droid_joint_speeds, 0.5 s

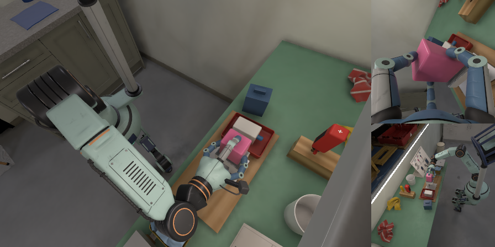R joints -5 26 87 70 84 56, 478 281 211, -18 93 -33, 5 -32 -94, 68, tips 0 -42 145, 40 14 146, -40 15 146. Torso joints 156. Base. Camera 576 101 722, -44 22 -87, 63 77 -12

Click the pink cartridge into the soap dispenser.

[-0.01, -0.01, -0.02, -0.02, 0.01, 0.03, 0.62, 0.000, -0.017, 0.003, 0.041, 0.014, 0.015, -0.041, 0.015, 0.015, 0.000, 0.000, 0.000, 0.000]
